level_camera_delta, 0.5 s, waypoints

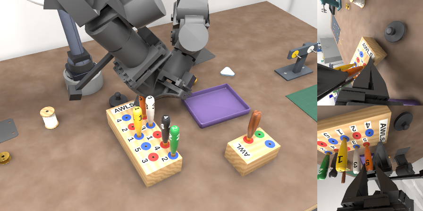R -29 390 455, 49 82 30, -50 -2 86, 25. L -47 450 492, -49 68 -54, 40 73 56, 0. Camera 504, 0 69 73, 100 0 0

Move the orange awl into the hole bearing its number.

R501504500500501500482 L500500500
